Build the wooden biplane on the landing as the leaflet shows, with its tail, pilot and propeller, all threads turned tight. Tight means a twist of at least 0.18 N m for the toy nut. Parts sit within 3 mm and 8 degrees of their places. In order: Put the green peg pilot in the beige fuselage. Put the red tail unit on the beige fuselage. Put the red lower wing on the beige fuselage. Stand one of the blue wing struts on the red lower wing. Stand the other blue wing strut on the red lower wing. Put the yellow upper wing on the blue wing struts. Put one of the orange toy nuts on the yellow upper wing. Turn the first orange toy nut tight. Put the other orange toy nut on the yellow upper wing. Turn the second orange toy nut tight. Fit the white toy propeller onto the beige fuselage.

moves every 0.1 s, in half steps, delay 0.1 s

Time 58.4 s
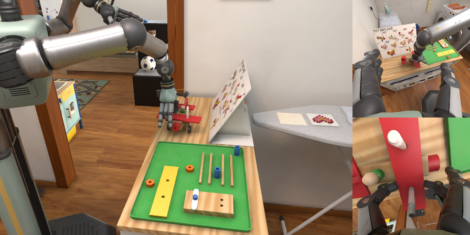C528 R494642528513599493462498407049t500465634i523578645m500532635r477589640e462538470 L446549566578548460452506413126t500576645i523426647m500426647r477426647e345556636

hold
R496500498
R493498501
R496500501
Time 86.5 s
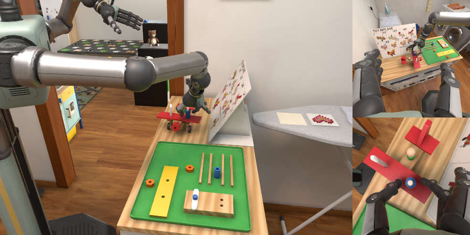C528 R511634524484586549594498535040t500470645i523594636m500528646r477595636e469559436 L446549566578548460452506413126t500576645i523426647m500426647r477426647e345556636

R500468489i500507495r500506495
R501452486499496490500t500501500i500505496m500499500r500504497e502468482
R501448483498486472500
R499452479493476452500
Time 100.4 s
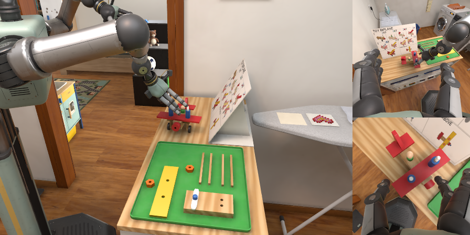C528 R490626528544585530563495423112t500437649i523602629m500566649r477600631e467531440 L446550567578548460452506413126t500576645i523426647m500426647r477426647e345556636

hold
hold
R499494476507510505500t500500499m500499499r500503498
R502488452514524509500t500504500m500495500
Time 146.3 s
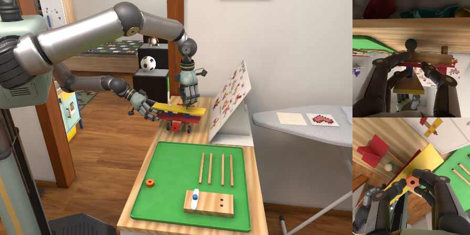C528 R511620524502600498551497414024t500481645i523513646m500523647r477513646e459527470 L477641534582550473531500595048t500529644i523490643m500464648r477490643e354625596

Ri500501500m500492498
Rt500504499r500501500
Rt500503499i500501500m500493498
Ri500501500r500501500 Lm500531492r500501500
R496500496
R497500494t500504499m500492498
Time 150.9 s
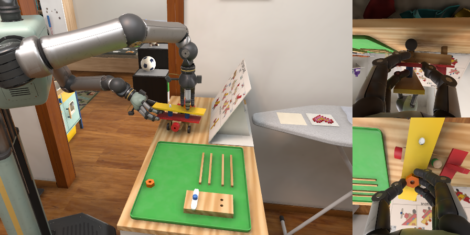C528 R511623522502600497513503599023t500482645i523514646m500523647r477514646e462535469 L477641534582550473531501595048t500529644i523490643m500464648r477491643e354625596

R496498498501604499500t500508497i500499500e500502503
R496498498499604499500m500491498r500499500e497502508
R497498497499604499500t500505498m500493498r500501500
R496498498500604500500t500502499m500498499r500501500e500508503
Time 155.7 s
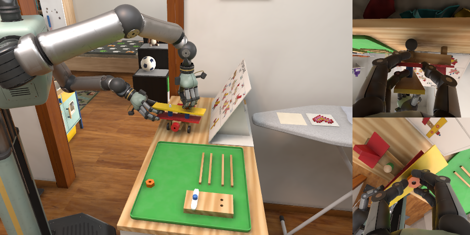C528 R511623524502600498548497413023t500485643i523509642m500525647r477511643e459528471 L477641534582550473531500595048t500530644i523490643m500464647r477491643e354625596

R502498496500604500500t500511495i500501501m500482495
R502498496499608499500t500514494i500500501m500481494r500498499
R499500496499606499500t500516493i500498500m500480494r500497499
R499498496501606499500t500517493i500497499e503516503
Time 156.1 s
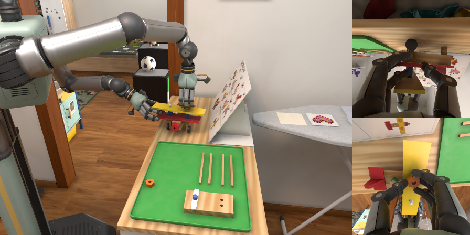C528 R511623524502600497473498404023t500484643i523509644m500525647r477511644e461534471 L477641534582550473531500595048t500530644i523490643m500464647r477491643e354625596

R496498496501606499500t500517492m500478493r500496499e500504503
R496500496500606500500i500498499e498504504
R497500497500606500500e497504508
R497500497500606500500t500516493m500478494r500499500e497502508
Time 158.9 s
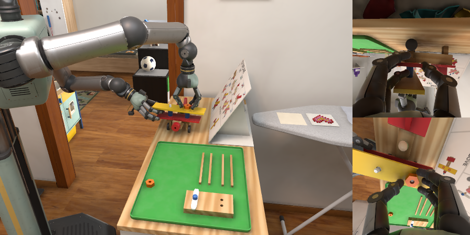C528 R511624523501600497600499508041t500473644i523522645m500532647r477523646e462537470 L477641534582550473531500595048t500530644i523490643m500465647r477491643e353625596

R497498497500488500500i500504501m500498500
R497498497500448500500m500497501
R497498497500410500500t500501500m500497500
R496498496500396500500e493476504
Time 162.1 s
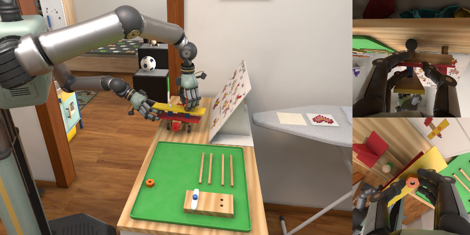C528 R511624524502600497557497418026t500481643i523520645m500524646r477520645e459529472 L477641534582550473531500595048t500530645i523490643m500465647r477491643e353625596

R500498497501554499500t500514495i500493499m500487497r500493499
R502496496501590499500i500495499m500485496
R502496496501606499500t500514495i500495499m500483496r500495499
R502498496500608500500t500515494m500482495r500496499
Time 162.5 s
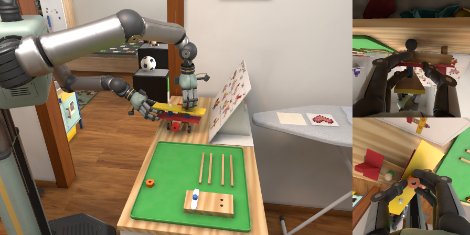C528 R511624525502600498514497401024t500484643i523512644m500525646r477513644e460532471 L477641534582550473531500595048t500530645i523490643m500465647r477491643e354625596

R499498496500606500500
R499498496499608499500t500516493i500497500m500479494r500496499e498514510
R499498496499608499500t500516493r500496499e497506508
R497498497501608499500e498504507
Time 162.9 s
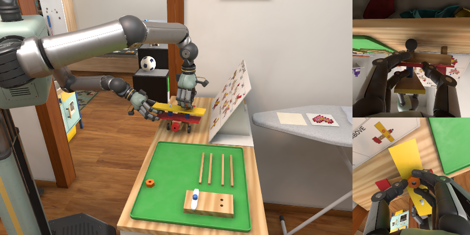C528 R512624524502600497437499422023t500484643i523509643m500525647r477511643e461536472 L477641534582550473531500595048t500531645i523490643m500465647r477491643e354625596

R494498497501604499500t500516493i500498499m500478493e500504503
R496498496500604500500e498502504
R497500497500606500500e497504508
R497500497500608497500
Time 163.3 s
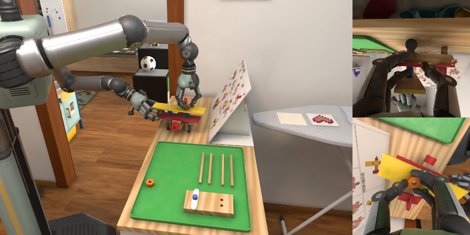C528 R512624524502600497400501490023t500485643i523507642m500526647r477509643e461536472 L477641534582550473531500595048t500531645i523490643m500465647r477491643e353625596

R496500498500606497500e500506503
R494500497500606500500e497498506
R494500500500606500500e497500506
R496500498500608497500e500504503
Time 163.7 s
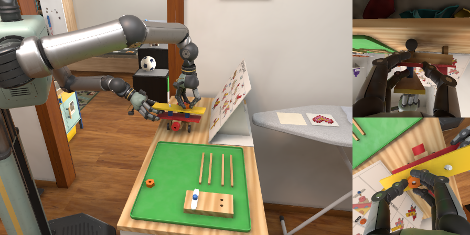C528 R512624523501600497424503565023t500485643i523507642m500525647r477509643e461536471 L477641534582550473531500595048t500531645i523490643m500465647r477491643e353625596

R497500500500608497500e500506503
R496500498500606500500e498504504
R496498498500606500500e498504504
R497498500499606499500e497502506
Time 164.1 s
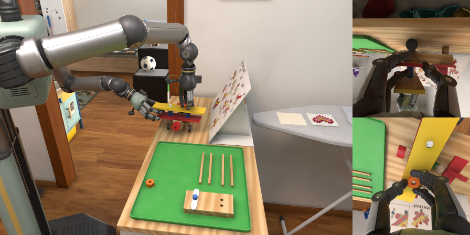C528 R511624523501600497494503600023t500484643i523507642m500525647r477509643e461536471 L477641534582550474530500595048t500531645i523490643m500465647r477491643e354625596

R497498500499608499500e497504508
R497498500499608499500e498506504
R497498500500608497500m500477493e498504507
R499498499499606499500t500511495m500485496r500500501e497506508
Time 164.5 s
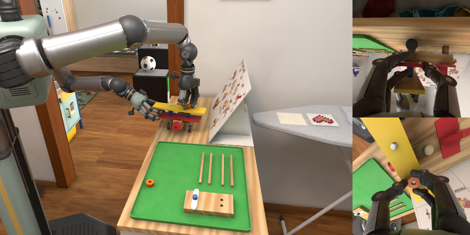C528 R511624524501600497569501573023t500484643i523507642m500525647r477509643e462536470 L477640534582550474530501595048t500531645i523490643m500465647r477491643e354625595

R500498497500606500500t500503499m500496499r500500501
R500498497500594500500t500499500i500501500m500501500r500501500
R500498494499554499500
Rt500500499i500502500m500501500r500502499
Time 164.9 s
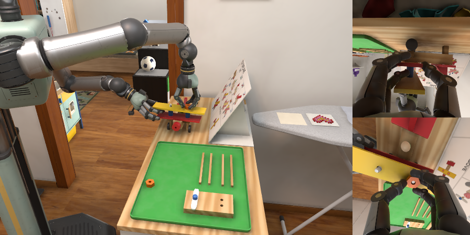C528 R511624525501600498599499510027t500482644i523507642m500526647r477509643e462538471 L477640534582550473530501595048t500531645i523490643m500465647r477491643e354625595

Ri500502500m500501500r500502500
Rt500498499i500504500m500504500r500504500
Rt500492500i500513502m500507500r500512502
Rt500489501i500516504r500515503
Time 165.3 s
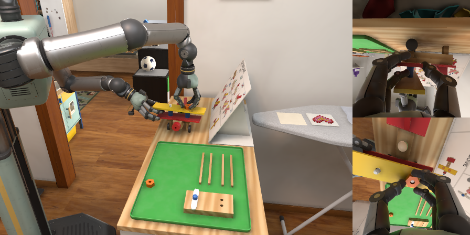C528 R511624524502600497600499508032t500479644i523510642m500528647r477512643e462539471 L477641534582550473530500595048t500531645i523490643m500465647r477491643e354625595

Rt500490501i500514504m500503500r500513503
Rt500495501i500509502m500500499
R497498497501486499500m500498500r500504501
R497498497501446501500m500498500e496484501
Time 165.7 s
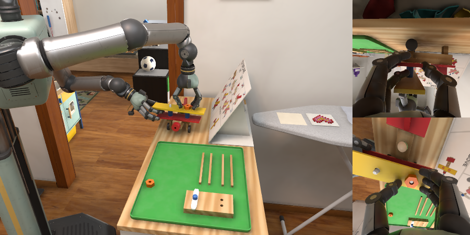C528 R511624524502600497600498509045t500470645i523526646m500532646r477526646e462539471 L477641534582550473531500595048t500531645i523490643m500465647r477491643e353625596

R497498494501410501500t500501500m500497500
R496496496500396500500i500501500m500497500r500501500
R497498497500396500500
R500498497500392500500
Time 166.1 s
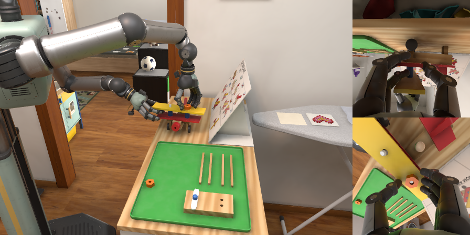C528 R511624524502600497573500568042t500470645i523527646m500529647r477527647e461534470 L477641534582550473531500595048t500531645i523490643m500465647r477491643e353625596

R499500496501394501500
R499498496501394501500e497498508
R500498497500394500500e498508510
R500498497500394500500e498510510
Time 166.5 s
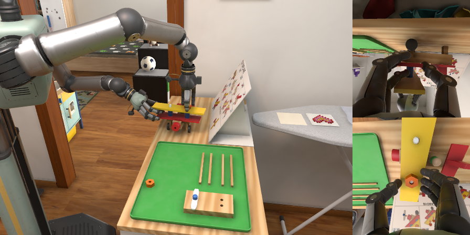C528 R511624524502600497501503600041t500470645i523528646m500528647r477528647e460531471 L477641534582550473531500595048t500531645i523490643m500465647r477491643e353625596

R499500499500394500500
R499498499501392501500e497506511
R499496499501392501500e500512508
R500498497500394500500e500510506
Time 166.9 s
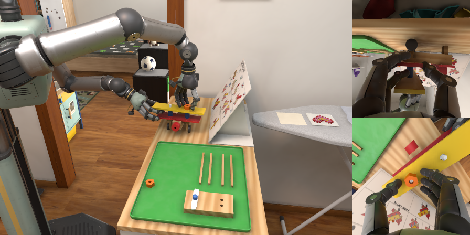C528 R512624524502600497429503570041t500470645i523528646m500528647r477528647e460531472 L477641534582550473531500595048t500531645i523490643m500465647r477491643e353625596

R499500499500394500500e497506508
R497500497500394500500e498506507
R499498499500394500500e498506507
R499498499501394501500e498506507
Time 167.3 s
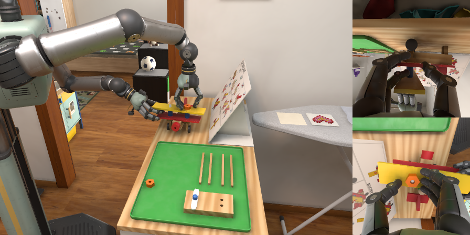C528 R512624524502600497400502497041t500470645i523528646m500528647r477528647e460532472 L477641534582550473531500595048t500531645i523490643m500465647r477491643e354625596

R496498498501396501500e498508510
R496498498500394500500e498506507
R496498498500394500500e497502508
R496498498500392500500e498504507
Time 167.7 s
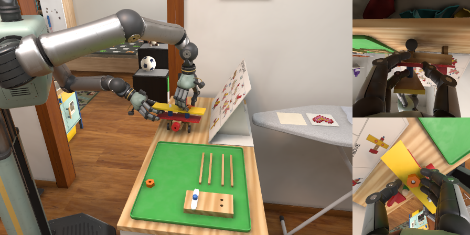C528 R512624524502600497433499426041t500470645i523528646m500528647r477528647e460532472 L477641534582550473531500595048t500531645i523490643m500465647r477491643e353625596

R496498498501394501500e498506507
R496498498501394501500e498504504
R497498497500394500500t500502500i500498500m500498500r500497500e498504504
R497498497500394500500t500505500i500495500m500494500r500494500e498502504
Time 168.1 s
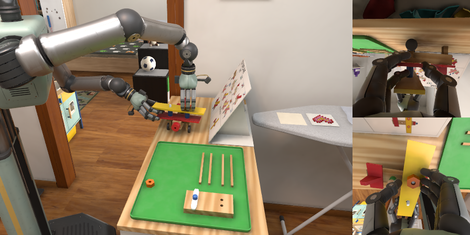C528 R512624525502600497507497400041t500470645i523528646m500528647r477528647e459532473 L477641534582550473531500595048t500531645i523490643m500465647r477491643e354625596

R494498497501408501500t500509500i500492500m500491500r500491500
R494498497501448501500t500511500i500489500m500489500r500489500
R497498497t500511500i500489500m500501500r500488500
R497498497500498500500t500510500i500490500m500502499r500495500
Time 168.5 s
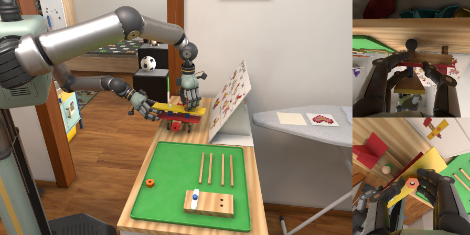C528 R512624524502600498557497418027t500479645i523519646m500523647r477518647e459530472 L477641534582550473531500595048t500531645i523490643m500465647r477491643e353625596

Rt500499500i500496500r500495500
R499498496500514500500t500502499i500501500m500496499r500498499
R502500496501552499500t500511495i500498498m500490498r500493497
R500500497500586497500t500521491i500493497m500487497r500490496
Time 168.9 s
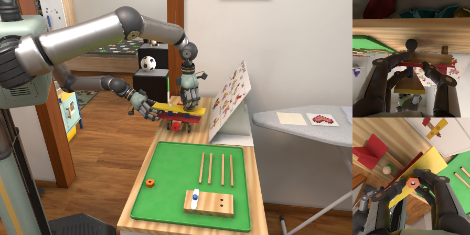C528 R511624525502600497549497413027t500480645i523514646m500524647r477513647e459530473 L477641534582550473531500595048t500531645i523490643m500465647r477491643e354625596

R500498497499600499500t500524489i500490496m500486496r500488495 Lt500480494m500528492
R500498497500604500500m500485496
R500498497501604499500m500483495
R499498496500602500500e500516506
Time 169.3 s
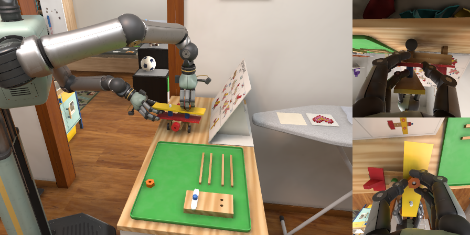C528 R512624525502600497476498403023t500485644i523504642m500525647r477512646e460535473 L477641534582550473531500595048t500530645i523490643m500465647r477491643e354625596

R497498494500602500500m500482495r500488496e497506508
R497498497499604499500e497506508
R497498497500600497500e498506507
R497498497501602499500e500504503
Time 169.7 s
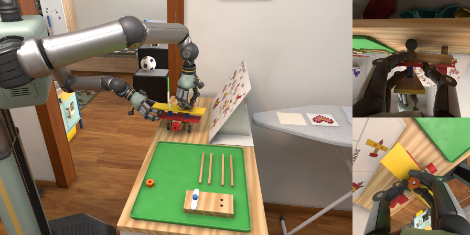C528 R512624524502600497415500447023t500485644i523504642m500526647r477509646e461537473 L477641534582550473531500595048t500530645i523490643m500465647r477491643e353625596

R496500496501602499500i500499500m500479494r500494497e500504503
R497500497500600500500e498504504
R496500498500602500500m500478494r500499500e497504508
R496500498500594497500e500506503
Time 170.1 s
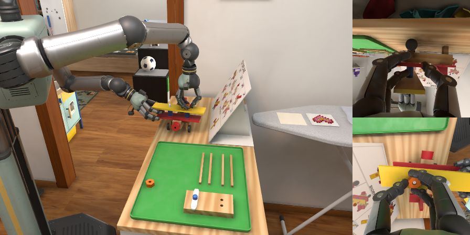C528 R512624524501600497402502522023t500486644i523503642m500526647r477504644e461537472 L477641534582550473531500595048t500530645i523490643m500465647r477491643e353625596

R496500498500576497500e500504503
R496500498500560500500
R497500500500552500500e497504508
R497500500500552497500
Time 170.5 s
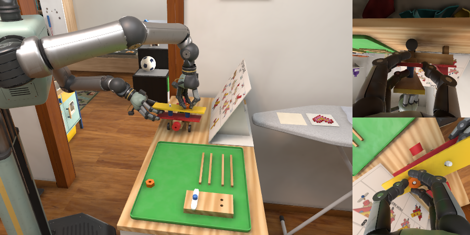C528 R512624523501600497428503569023t500486644i523503642m500526647r477504644e461537472 L477641534582550474530500595048t500530645i523490643m500465647r477491643e353625595

R496498501500552497500e497502508
R496498498499550499500
R497498500499550499500
R497500500500550500500e497502508
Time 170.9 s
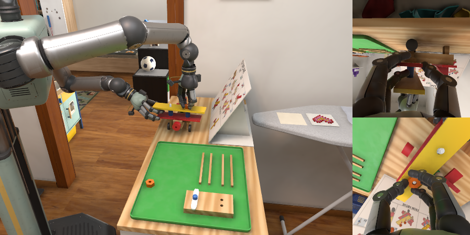C528 R512624523502600497459503591023t500486644i523503642m500526647r477504644e461537471 L477641534582550474530501595048t500530645i523490643m500465647r477491643e354625595

R497498500500552500500
R496498498499552499500m500477493r500501501e495498510
R497498497499550499500
R499496499499552499500
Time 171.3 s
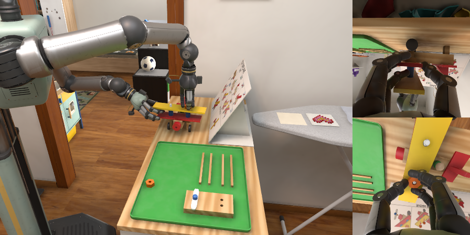C528 R512625524501600497497503600023t500486644i523503642m500526647r477505645e461536471 L477640534582550474530501595048t500530645i523490643m500465647r477491643e353625595

R499498499499552499500e495502510
R499498499499548499500
R500498497499536499500
R497498497500482500500 L499498499500500500500
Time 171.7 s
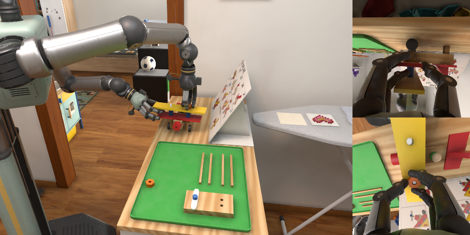C528 R511625524501600497532502595023t500485644i523503642m500526647r477505645e461536471 L477640534583550474530500595048t500531645i523490643m500465647r477491643e354625595

hold
R497498497500490500500
hold
R497498497
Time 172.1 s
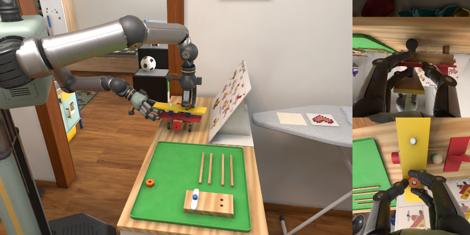C528 R511625524501600498522502598023t500486644i523503642m500526647r477504645e461536471 L478640534583550474529501596048t500530645i523490643m500465647r477491643e354625595

Rt500510496m500488497
R497500497t500499500m500499500r500500499
Ri500501500m500501500r500501500
hold
Rt500500499i500502500m500501500r500502501
Rt500499500i500502500m500501500r500503501
Rt500495500i500506501m500505500r500508501
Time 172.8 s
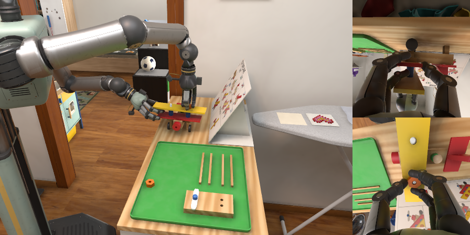C528 R511625524501600498522502598027t500484644i523504642m500528647r477504644e461536471 L477640534583550474530501596048t500530645i523490643m500465647r477491643e354625595

Rt500489501i500516503m500509500r500518502
Rt500487501i500520504m500513500r500523502
Ri500518503m500513499r500526501
Rm500507499r500514500
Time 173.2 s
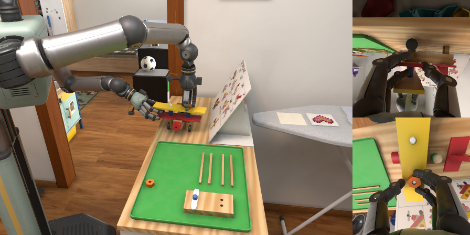C528 R511625524501600498522502598042t500476645i523517645m500535647r477518646e461536471 L477640534583550474530501596048t500530645i523490643m500465647r477491643e354625595

Ri500506501m500499500r500504501
R497492497m500495500
R497480497i500502500m500494500r500497500
R497470497t500499500m500495500r500498500e493480507
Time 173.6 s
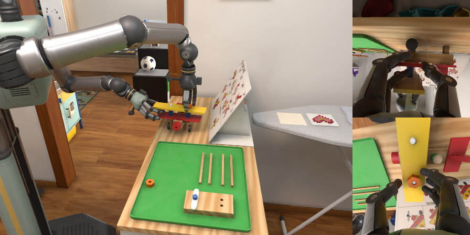C528 R511624524501600497522502598052t500470645i523528647m500540647r477531647e461536471 L477640534583550474530501596048t500530645i523490643m500465647r477491643e354625595

R496468496i500501500m500496500e493478507
R496476496m500496500e494488505
R497490497
Rm500497500
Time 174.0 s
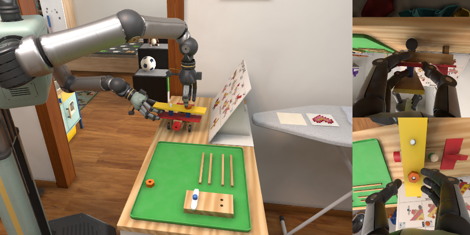C528 R511619524501600497522502598047t500470645i523529646m500534647r477529647e460532471 L477640534583550474530501596048t500530645i523490643m500465647r477491643e354625595

Rm500497500
Rm500497500
Rt500497501i500505501m500500501r500505501
Rt500485504i500521503m500513503r500520503
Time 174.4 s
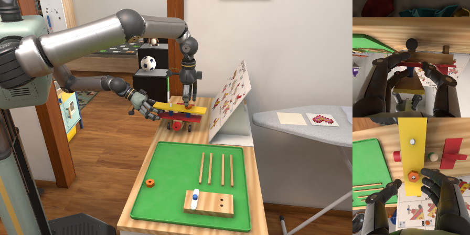C528 R511619524501600497522502598044t500469645i523529647m500531647r477529647e460532471 L477640534583550474530501596048t500530645i523490643m500465647r477491643e354626595

Rt500472504i500548498m500529503r500548498
Rt500462500i500560487m500537499r500560487
Rt500467497i500551481m500530497r500551481
Rt500477495
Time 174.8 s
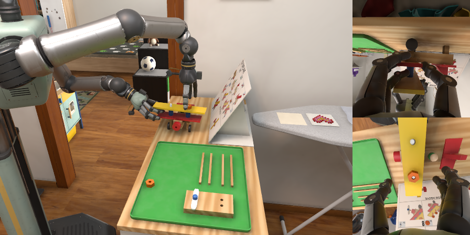C528 R511619524501600497522502598104t500441649i523582643m500562649r477582643e460532471 L477640534583550474530501596048t500530645i523490643m500465647r477491643e354626595

Ri500513490r500512491
Ri500505495r500505495
Rt500498499
R493496487503500494500t500503500m500497500
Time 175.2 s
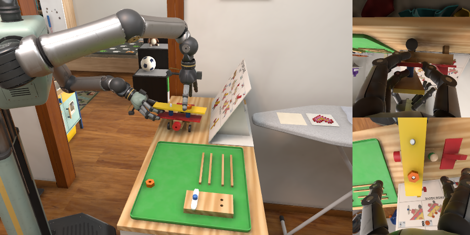C528 R511619524501600497522502598126t500425645i523601630m500573647r477599632e460532471 L477640534583550474530501596048t500530645i523490643m500465647r477491643e354626595

R490492474509500489500t500507500m500493500
R489486456515500481500t500510500m500491500
R488482443518500472500t500510499m500490499
R484482436520500468500t500509499m500490499
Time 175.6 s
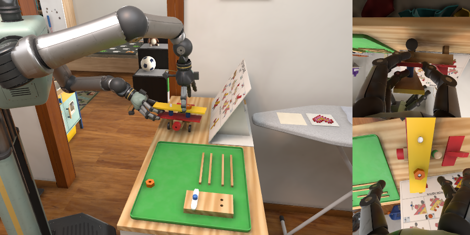C528 R510618518512599505521493597114t500433645i523602629m500565647r477598633e464528455 L478640534583550474530501595048t500530645i523490643m500465647r477491643e354626595

R481486433518500467500t500508499m500490499e505506362
R483492431515500467500t500507500m500490500e496516375
R483498426514500465500t500506500m500489500
R479502419513502466500t500507500m500489500
